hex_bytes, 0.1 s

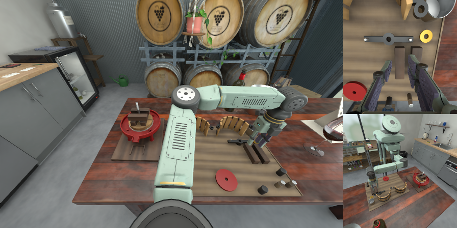R 409 462 340, 0 100 0, 100 0 -1, 35. Base. Head 0 40. Camera 555, 0 64 77, 100 0 0

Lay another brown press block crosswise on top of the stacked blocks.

7FB8008B68017E481EB50800800800800800
